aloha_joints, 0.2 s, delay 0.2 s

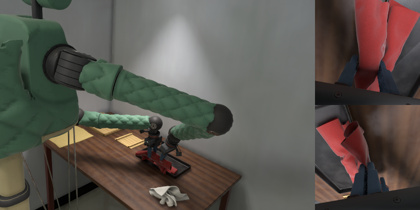R joints 71 53 -111 104 84 -41 -42, 650 -239 106, 0 37 -93, -100 -1 0, 3. L joints 33 7 -61 88 32 -98 -28, 650 -157 92, 0 0 -100, 100 1 0, 36. Torso joints 935. Base. Camera -443 -1088 957, 71 60 -35, 67 -74 9
[0.581, 0.116, -1.066, 1.535, 0.556, -1.718, -0.495, 0.33, 1.240, 0.930, -1.940, 1.814, 1.465, -0.711, -0.736, 0.03, 0.935, 0.000, 0.000, 0.000]

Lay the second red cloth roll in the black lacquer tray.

[0.586, 0.113, -1.064, 1.525, 0.556, -1.713, -0.501, 0.31, 1.239, 0.925, -1.935, 1.802, 1.472, -0.714, -0.744, 0.03, 0.935, 0.000, 0.000, 0.000]
